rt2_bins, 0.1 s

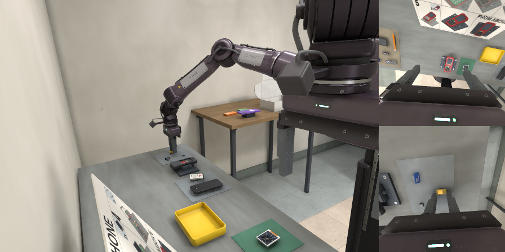R 338 -712 24, 0 0 -100, -10 -99 0, 26. L 527 121 293, 0 0 -100, 0 -100 0, 110. Base. Camera 810 267 466, -48 -83 -29, -85 52 -7

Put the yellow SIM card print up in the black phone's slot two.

0 128 128 128 128 128 128 179 128 128 128 128 128 128 0 128 128 128
